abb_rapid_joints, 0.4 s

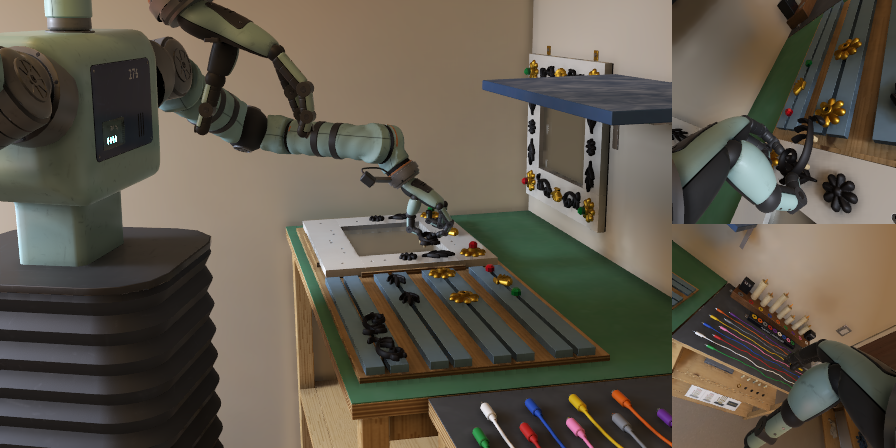R joints 30 122 -16 117 124 -64 46, 398 -394 394, 0 0 -100, 100 0 0, 81, tips 13 -10 103, 18 89 104, 3 90 105. L joints 13 63 -16 94 75 -59 19, 477 421 67, 2 2 -100, -98 21 -1, 17, tips 13 -19 91, 14 -59 92, 5 -38 53. Torso joints 342. Base. Camera 638 -1148 495, -21 95 -24, 98 21 -3
T_ROB_R: MoveAbsJ [30.1,122.1,-15.9,116.8,124.1,-64.2,46.2], vmax, fine, tool0;
T_ROB_R: g_MoveTo 80.6;
T_ROB_R: Set_thumb [12.6,-10.3,103.3];
T_ROB_R: Set_index [17.8,89.0,104.3];
T_ROB_R: Set_middle [3.4,89.6,105.3];
T_ROB_L: MoveAbsJ [13.5,62.6,-16.2,94.3,75.1,-59.0,19.5], vmax, fine, tool0;
T_ROB_L: g_MoveTo 16.6;
T_ROB_L: Set_thumb [13.5,-19.0,90.9];
T_ROB_L: Set_index [13.9,-58.6,92.2];
T_ROB_L: Set_middle [5.2,-37.6,52.8];
Set_torso [342.4];
Set_base [0.0,0.0,0.0];

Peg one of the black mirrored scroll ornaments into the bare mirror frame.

T_ROB_R: MoveAbsJ [30.2,122.2,-15.9,116.7,124.2,-64.3,46.2], vmax, fine, tool0;
T_ROB_L: MoveAbsJ [21.7,60.5,-13.3,67.9,90.2,-57.6,-9.1], vmax, fine, tool0;
T_ROB_L: g_MoveTo 1.8;
T_ROB_L: Set_thumb [14.4,-31.4,86.3];
T_ROB_L: Set_index [16.1,-46.1,86.7];
T_ROB_L: Set_middle [5.2,-37.7,52.7];
Set_base [0.0,-0.1,0.0];
